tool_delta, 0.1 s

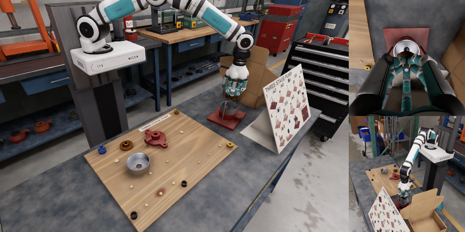R 298 452 830, 0 100 0, 100 1 -6, 15, tips 0 -18 147, 16 -6 147, 9 12 147, -9 11 147, -16 -5 146. Base. Camera 609, 1 59 81, 100 -1 0

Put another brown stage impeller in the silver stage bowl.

R499500530500500500485t500514492i482506490m490484489r510485489l516505491 B500500500
